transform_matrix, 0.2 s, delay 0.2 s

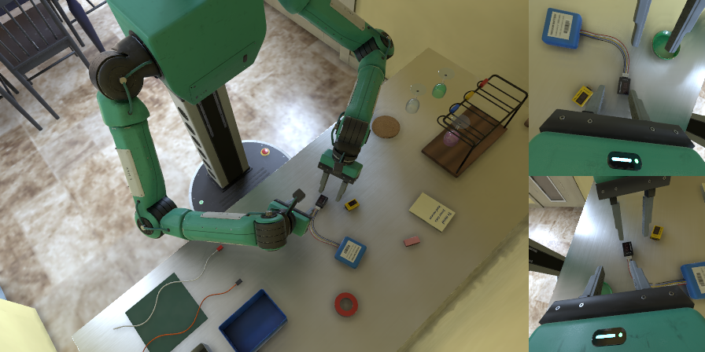R 510 -62 73, -23 66 -72, 95 31 -2, 48. L 525 40 44, 14 -49 -86, -96 -28 1, 45. Camera 865 -348 1107, -43 23 -87, 64 76 -11
right matrix: -0.211 0.950 -0.232 0.510 0.685 0.313 0.657 -0.062 0.697 -0.020 -0.717 0.073; gripper: 0.048
left matrix: 0.246 -0.959 0.139 0.525 -0.823 -0.282 -0.493 0.040 0.513 0.007 -0.859 0.044; gripper: 0.045

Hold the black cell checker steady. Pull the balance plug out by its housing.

right matrix: -0.198 0.950 -0.242 0.531 0.632 0.312 0.709 -0.034 0.749 -0.012 -0.662 0.060; gripper: 0.028
left matrix: 0.245 -0.959 0.139 0.525 -0.823 -0.282 -0.493 0.040 0.512 0.006 -0.859 0.044
